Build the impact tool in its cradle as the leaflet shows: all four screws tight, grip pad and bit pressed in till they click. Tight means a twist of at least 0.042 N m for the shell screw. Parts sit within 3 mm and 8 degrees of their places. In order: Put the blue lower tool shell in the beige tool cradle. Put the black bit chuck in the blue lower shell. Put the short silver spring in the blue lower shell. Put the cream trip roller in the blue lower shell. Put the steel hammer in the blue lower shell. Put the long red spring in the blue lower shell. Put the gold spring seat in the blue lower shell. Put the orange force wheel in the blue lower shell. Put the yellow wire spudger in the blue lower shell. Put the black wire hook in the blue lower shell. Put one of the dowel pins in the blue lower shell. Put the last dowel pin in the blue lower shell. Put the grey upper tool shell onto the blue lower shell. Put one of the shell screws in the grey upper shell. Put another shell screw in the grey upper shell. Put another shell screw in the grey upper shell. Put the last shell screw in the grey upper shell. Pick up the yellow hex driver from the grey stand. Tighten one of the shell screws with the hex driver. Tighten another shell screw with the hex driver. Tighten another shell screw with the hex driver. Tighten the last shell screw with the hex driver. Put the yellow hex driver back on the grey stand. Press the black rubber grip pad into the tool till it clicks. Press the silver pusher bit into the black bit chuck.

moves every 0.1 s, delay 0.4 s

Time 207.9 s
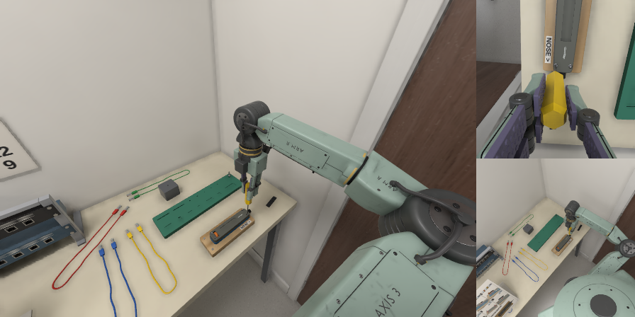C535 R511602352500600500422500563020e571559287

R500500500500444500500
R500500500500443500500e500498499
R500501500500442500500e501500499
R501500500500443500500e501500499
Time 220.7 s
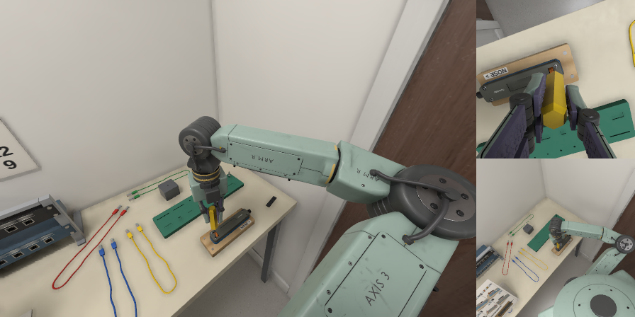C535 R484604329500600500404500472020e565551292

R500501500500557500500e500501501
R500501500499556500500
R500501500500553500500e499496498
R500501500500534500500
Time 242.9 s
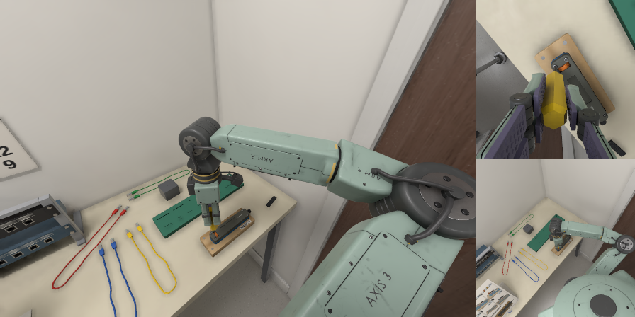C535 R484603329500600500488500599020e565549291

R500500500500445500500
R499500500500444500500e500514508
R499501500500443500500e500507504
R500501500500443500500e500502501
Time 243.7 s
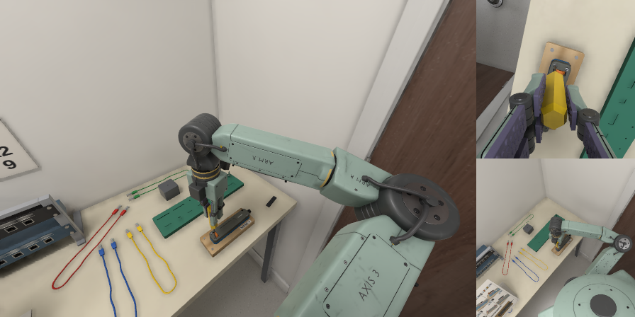C535 R484602329500600500410500544020e566558296

R501500500500443500500e500502501
R500500500500442500500e501503501
R500500500500444500500e500500500
R500500500500443500500e500498499
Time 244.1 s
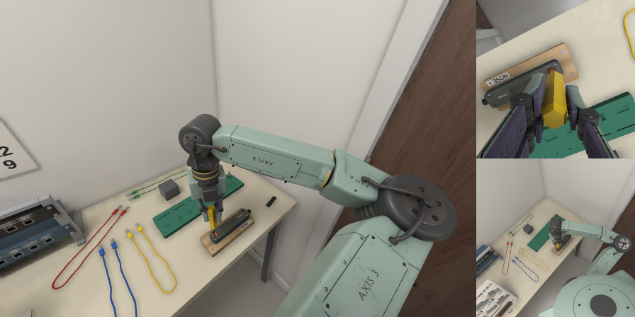C535 R483602329500600500407500464020e566558296

R501500500500444500500e500500500
R501500500500443500500e501498498
R500500500500443500500e500500500
R500500500500444500500e500500500
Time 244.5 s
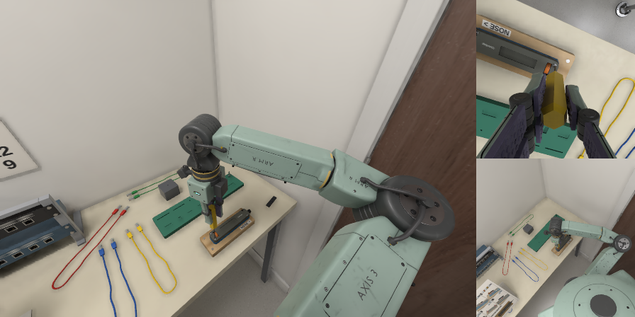C535 R484602329500600500474500403020e566559296

R500500500500443500500e500498499
R500500500500444500500e500500500
R500500500500443500500e500498499
R500501501500443500500e501501500
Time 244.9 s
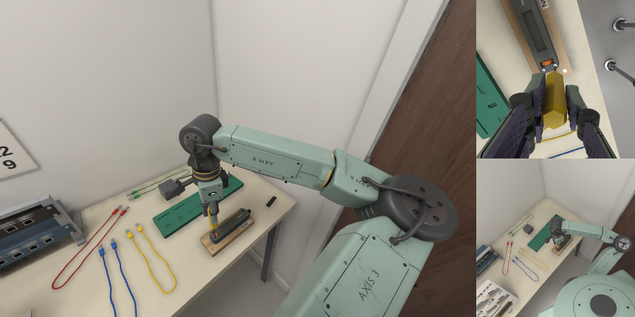C535 R484603329500600500554500416020e566559296

R500500500500444500500e500500500
R500500500500444500500e500504502
R500500500500443500500e500502501
R500500500500446500500e499507504
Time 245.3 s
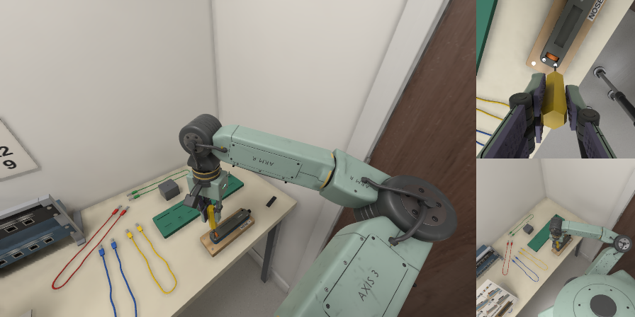C535 R484603329500600500596500473020e566559296

R500500500500466500500
R499500500500487500500
hold
hold
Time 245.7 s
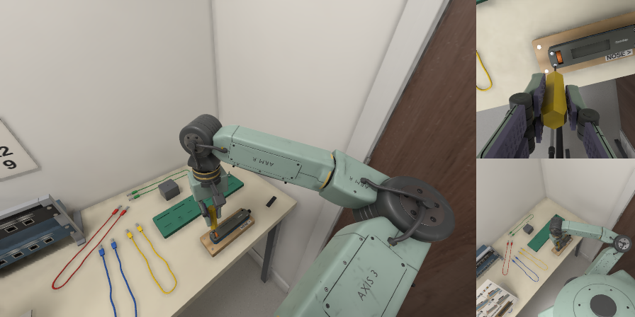C535 R484603329500600500585500552020e566560296

R501501501500502500500
R501503501500506500500
R500504501500512500500
R500504500501519500500
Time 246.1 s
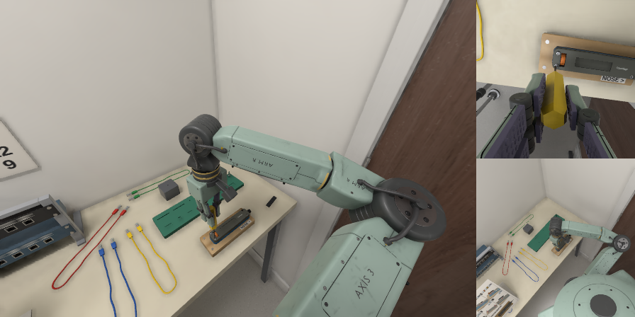C535 R484603329500600500566500575020e566562297

R500502500500533500500
R500501500500546500500
R500501500500553500500e499472486
R500501499500555500500e499481490
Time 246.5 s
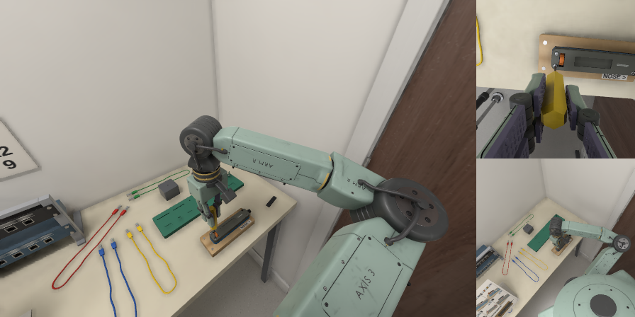C535 R484604330500600500572500569020e566561297

R500501499500555500500e499491495
R500501500500554500500e500497498
R500501500500554500500e500496498
R500501500500554500500e500501501
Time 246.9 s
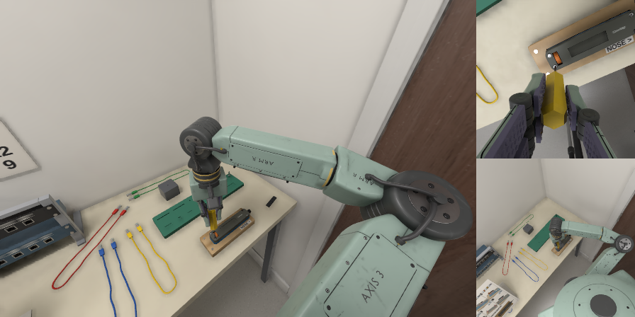C535 R484604330500600500600500506020e566552292

R500501499500554500500e500501500
R500501500500555500500e501502500
R499501500500555500500e500503502
R499501500500555500500e501500500
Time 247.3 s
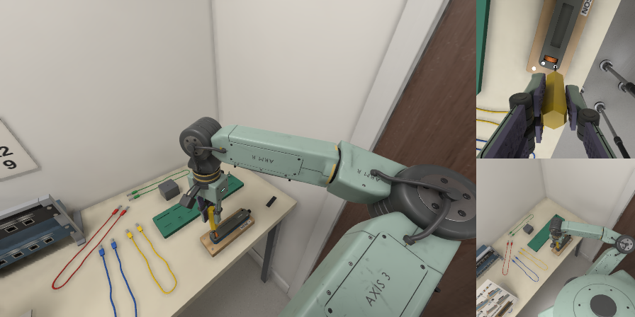C535 R484604329500600500580500440020e566550291

R500501500500554500500e501502501
R500501500500555500500e501501500
R500501500500555500500e500502501
R499501500500554500500e500502501
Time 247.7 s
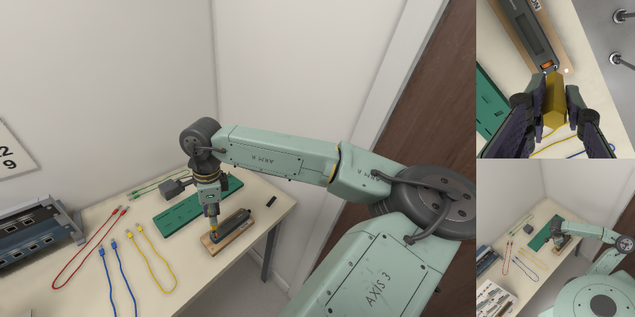C535 R484604329500600500513500401020e566551292

R499501500500554500500e500499500
R499501500500555500500e500502502
R500501500500554500500e500497498
R500501500500555501500e500500499
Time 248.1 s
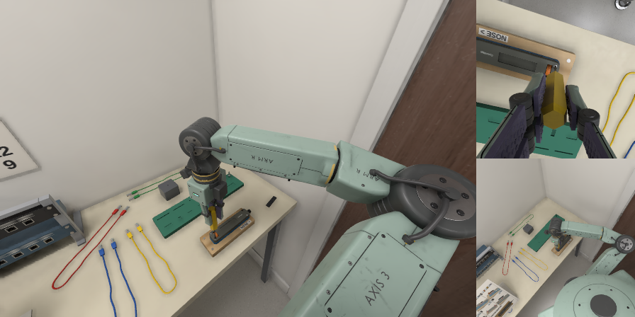C535 R484604329500600500432500427020e566551292

R500501500500555501500e500500499
R500501500500551500500e500503502
R500501501500533500500
hold
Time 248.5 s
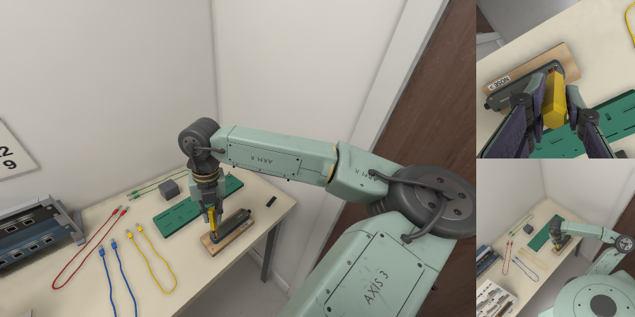C535 R484604329500600500401500489020e565550292

hold
R500501500500500500500
hold
R500501500500503500500
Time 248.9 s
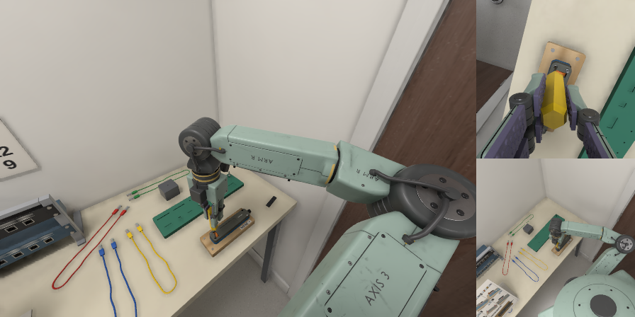C535 R484604329500600500415500553020e565550292

R500501500500519500500e500501500
R500501500500533500500e501504502
R500501500500526500500
R500501500500511500500
hold
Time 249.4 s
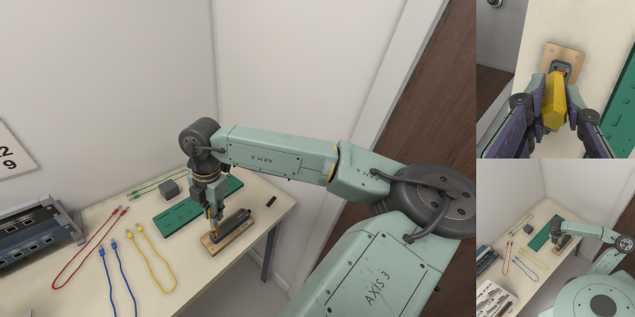C535 R484604329500600500417500556020e565550292

hold
R500501500500519500500e500500499
R500501500500535500500e501503501
R500501501500527500500
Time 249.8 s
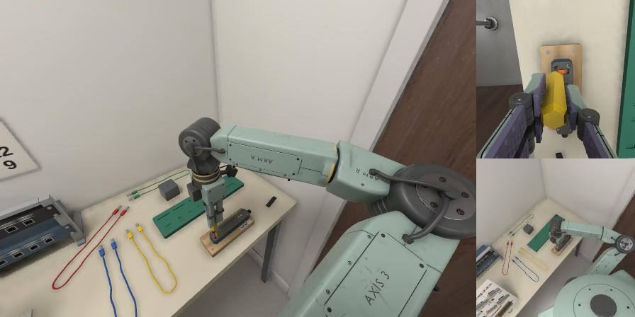C535 R484605329500600500440500580020e565550292

R500501501500512500500
hold
R500501500
R500501500500502500500
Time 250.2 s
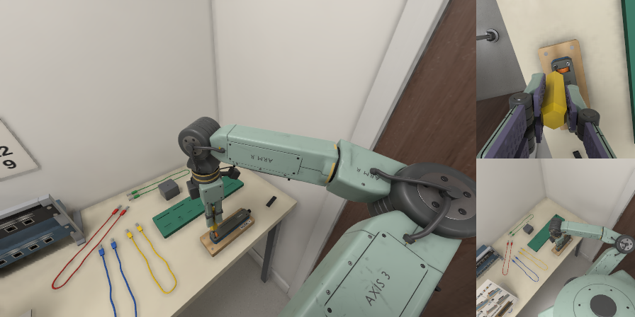C535 R484604329500600500461500592020e565550292

R500501500500512501500
R500501500500521501500
R500501500500517500500
hold
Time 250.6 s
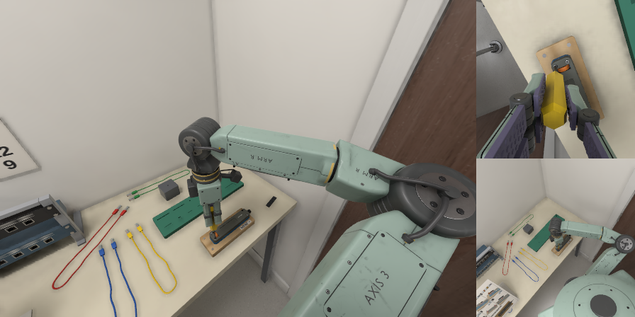C535 R484604330500600500471500596020e565550292

hold
hold
R500501500500486500500
R500500500500474500500e503516508
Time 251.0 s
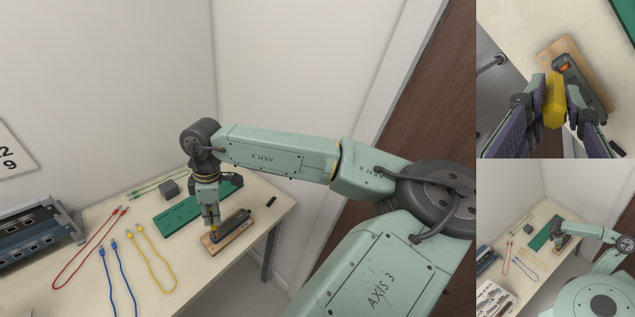C535 R484604330500600500492500600020e565547290

R500496500500476500500
R500493500500485500500
R500494500500493500500
hold
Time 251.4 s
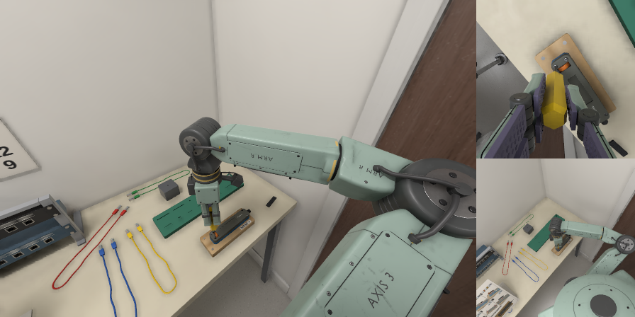C535 R484604330500600500486500599020e565548290

R500499500500499500500
hold
hold
R499499500500478500500
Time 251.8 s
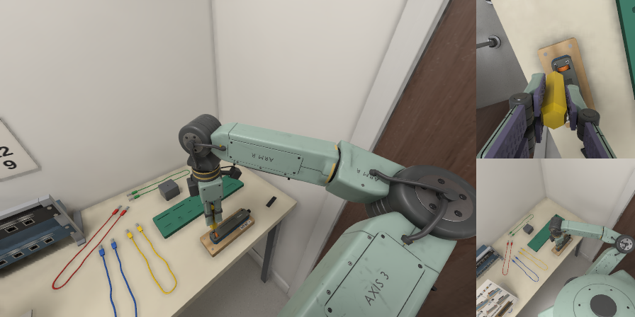C535 R484603329500600500462500593020e566551292

R499498501500455500500
R499498501500445500500
R499498501500445500500e499511507
R499499501500444500500e498499501
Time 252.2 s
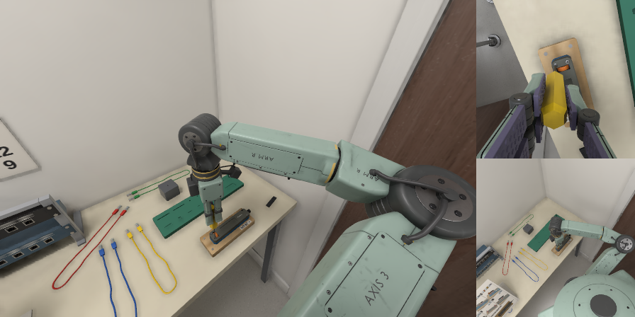C535 R484602329500600500461500592020e565551292

R499499501500445500500e498498501
R499499501500444500500e499497500
R498499501500444500500
R498499501501444500500e498502503
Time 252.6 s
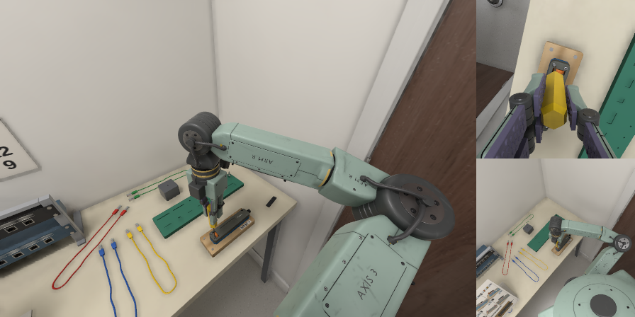C535 R483601330500600500410500544020e565559296

R498500502500444500500e499500502
R499500502500445500500e498496500
R498500503500446500500e498497501
R498500503500445500500e498501503
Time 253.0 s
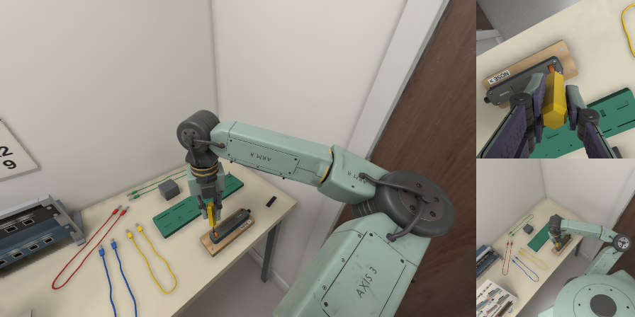C535 R483601330500600500406500465020e565558297

R498499502500445500500e498501503
R498500502500444500500e499503503
R498500503500445500500e498497501
R498500503500445500500e498499502
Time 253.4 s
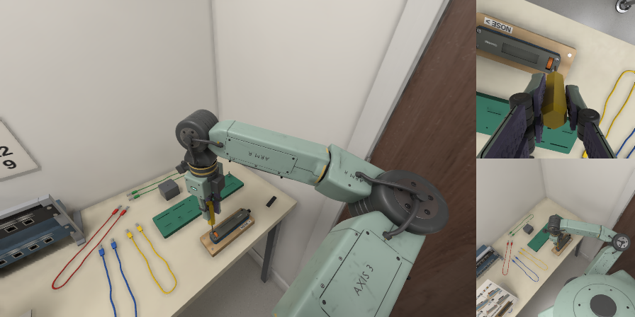C535 R482601331500600500461500408020e564558298

R498500502500444500500e499498501
R499501502500444500500e499503503
R499501502500444500500e499502502
R499501502500443500500e499498500
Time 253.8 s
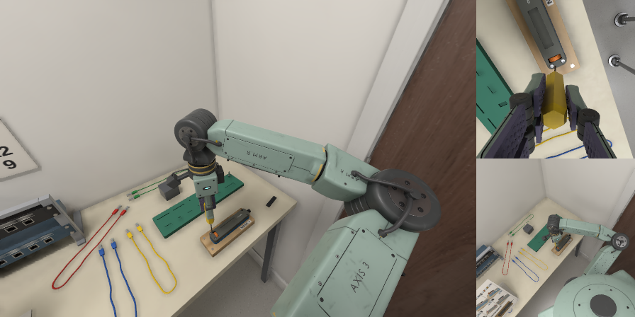C535 R481601332500600500539500408020e563558299

R499500501500444500500e499499501
R499500501500445500500e500501501
R499501501500444500500e500504502
R499502500500444500500
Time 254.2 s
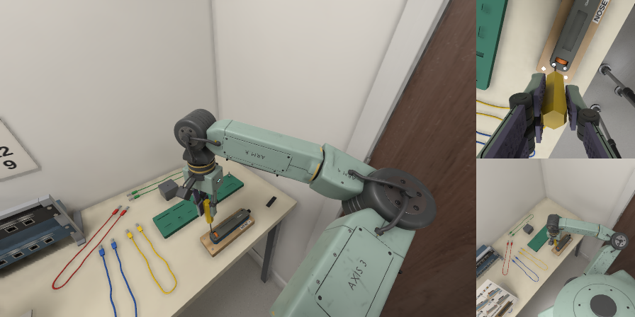C535 R481601333500600500594500465020e563559300

R499503500500448500500e499519509
R500503500500467500500
hold
hold
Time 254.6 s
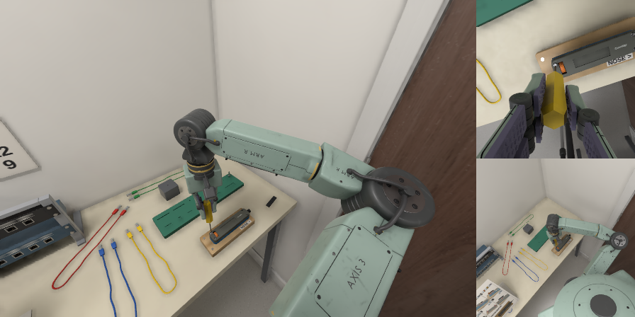C535 R480601334500600500590500544020e562559301

hold
R500501500500502500500
R501502500500506500500
R501503500500512500500
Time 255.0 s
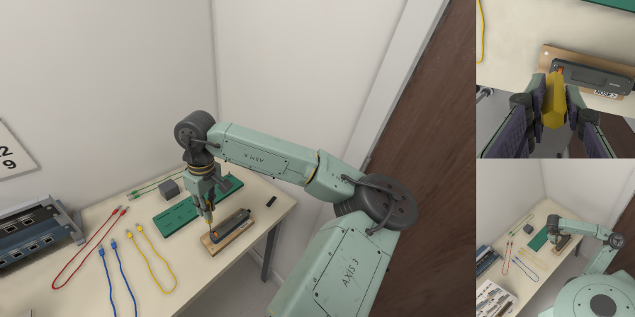C535 R480602334500600500558500582020e562564303

R500504500500519500500
R500503500500534500500
R500501500500548500500
R500501500500555500500
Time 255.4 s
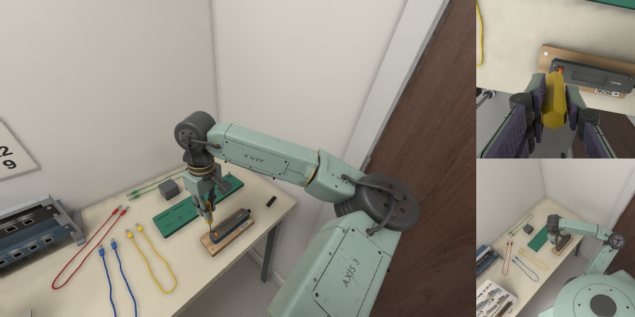C535 R480603334500600500563500578020e562564303

R500501499500557500500e499472487
R500501499500556500500e499476488
R500501499500555500500e499490495
R500501500500556500500e500501500
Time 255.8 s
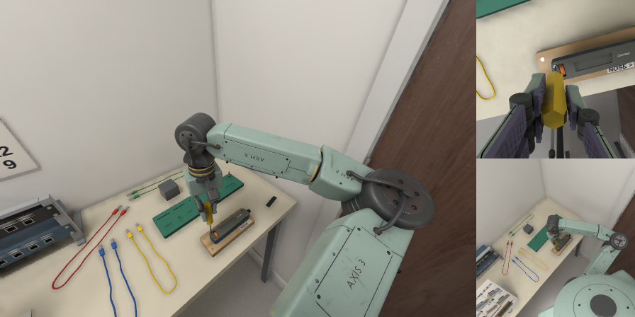C535 R480604334500600500594500533020e563559300

R500501500500556500500e500500500
R500501500500556500500e500498499
R500501500500557500500e500496498
R500501500499557500500e500502501
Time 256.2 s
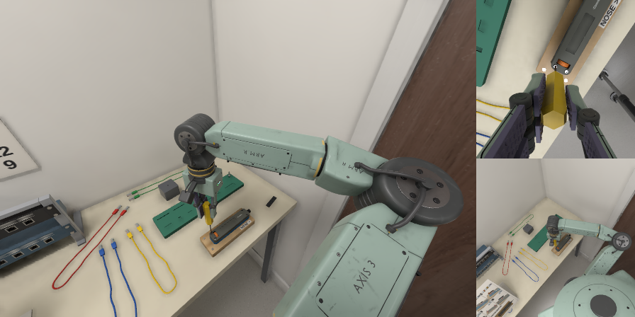C535 R480604333500600500589500454020e562551296

R500501500499557500500e500501501
R500501500500556500500e500501501
R500501499500556500500e500503502
R500501500500556500500e500500500
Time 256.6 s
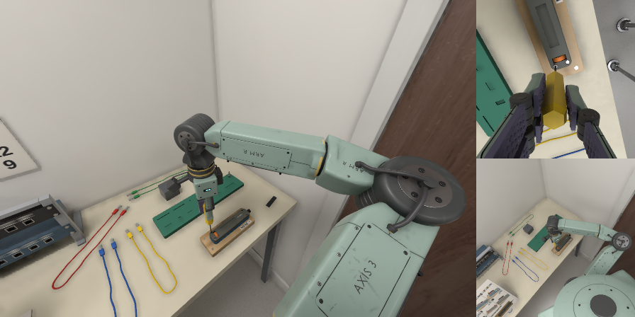C535 R480604333500600500526500403020e562550296

R500501500499556500500e499502502
R500501500499556500500e499501501
R499501500500557500500e499502502
R500501500500556500500e500503502
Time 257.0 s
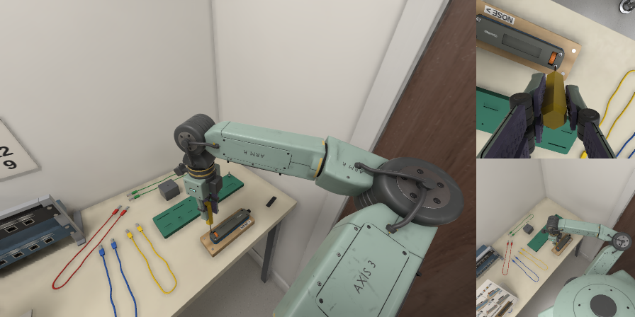C535 R480604333500600501447500415020e562551296

R500501500500557500500e500501501
R500501501499557500500e500499500
R500501501499558500500e499496499
R500501500500557500500e500501501
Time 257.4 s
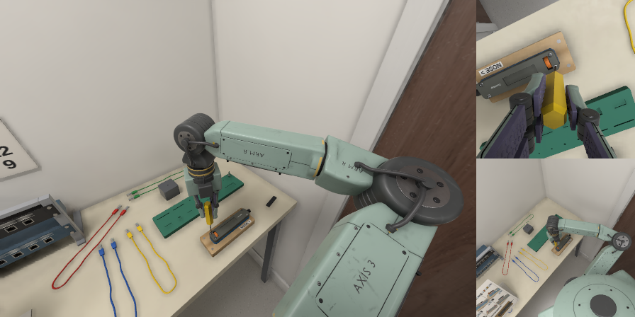C535 R480604333500600501402500481020e562551296

R500501500500557500500e500501500
R500501500500556500500e500502501
R500501501500552500500
R500501500500533500500
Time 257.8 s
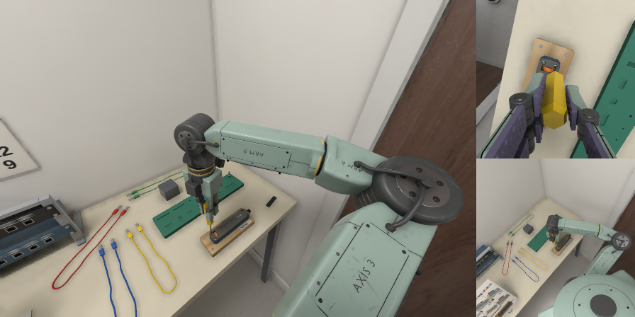C535 R480604333500600500427500568020e562550296

R500501500500513500500
hold
hold
R500497500500498500500
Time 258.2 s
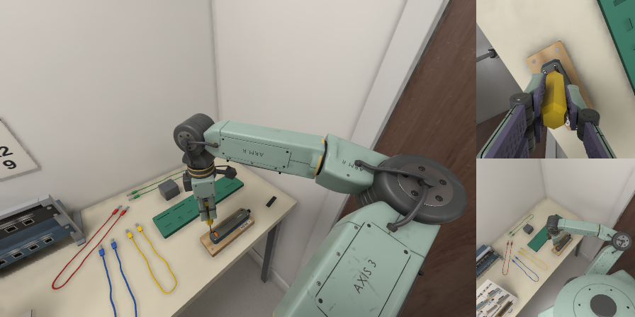C535 R480604334500600500484500599020e562549296

R500493500500497500500
R500494501500495500500
R500497501500490500500e500507505
R499500500500473500500
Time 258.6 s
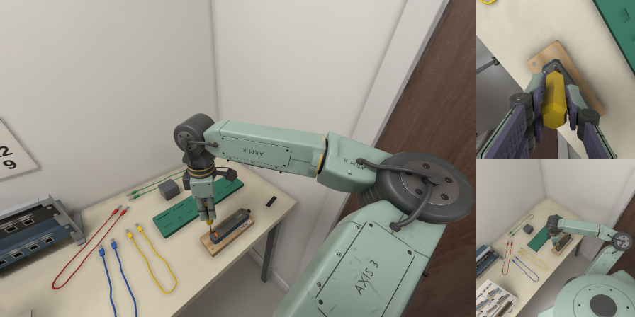C535 R480603333500600500488500599020e562547295

R499500500500455500500
R500500499500445499500
R500500500500444499500
R500501500500443500500e499512506
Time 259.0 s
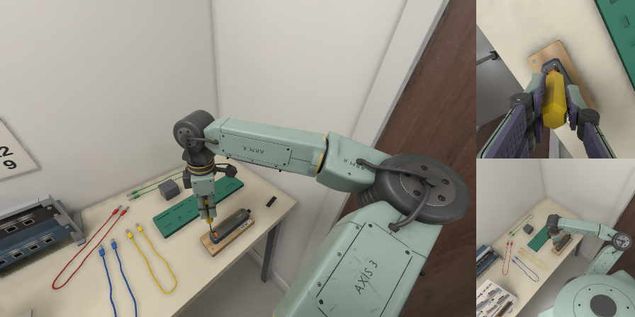C535 R480602334500600500476500597020e562548295

R500501500500444500500e500499499
R500500499500444500500e500500500
R500500499500443500500e501502500
R500500500500442500500e500503501
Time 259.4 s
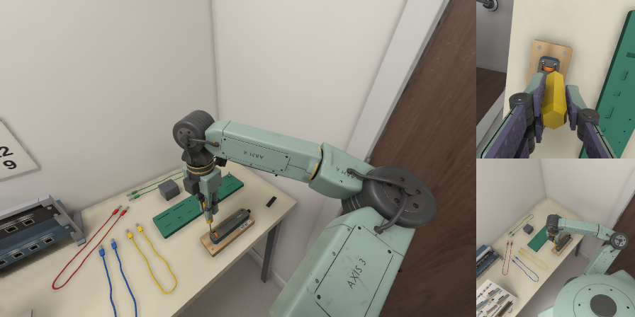C535 R480602333500600500414500552020e562558300

R501500500500444500500e500497498
R500500500500444500500e500502501
R501500500500443500500e500500500
R500500500500443500500e499501501
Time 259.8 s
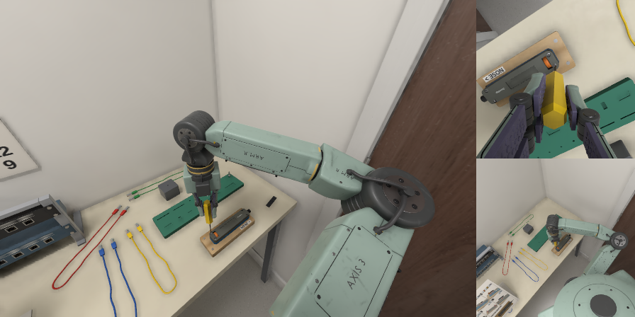C535 R480602333500600500404500472020e562559300

R500500500500443500500e500498499
R500500500500443500500e500496498
R501500500500443500500e500500500
R501500500500443500500e500503501
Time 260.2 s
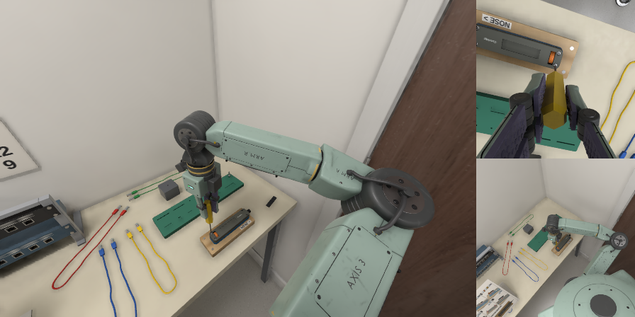C535 R480602333500600500455500411020e562559300

R500500500500444500500e500503501
R500500500500443500500e500498499
R500500500500443500500e500502501
R500500501500443500500e500499500
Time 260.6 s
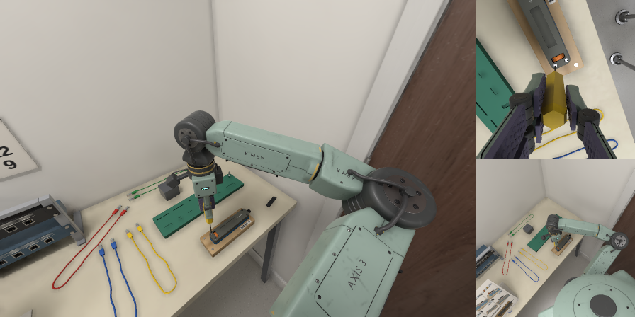C535 R480602333500600500545500411020e563559300

R500500501500443500500e500500500
R500500500500444500500e500498499
R500500500500443500500e500504502
R500500500500444500500e500501501
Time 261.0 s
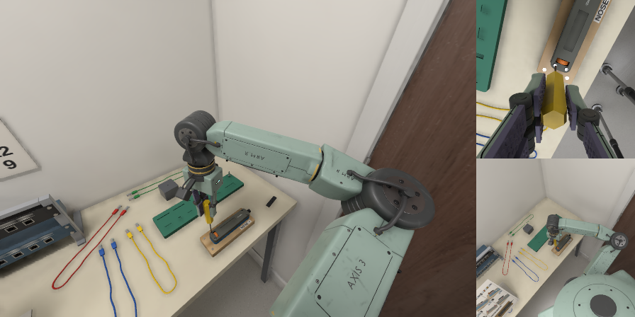C535 R480602333500600500597500474020e563559300

R499500500500446500500
R499500500501466500500e499506503
R500500500501486500500
R501500500
